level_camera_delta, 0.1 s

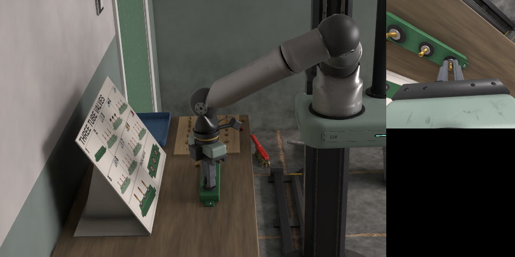R -7 846 1486, 0 100 0, 54 0 -84, 11. Base. Camera 893, -2 42 91, 100 6 0

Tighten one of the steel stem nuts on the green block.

R500501501500504500489 B500500500
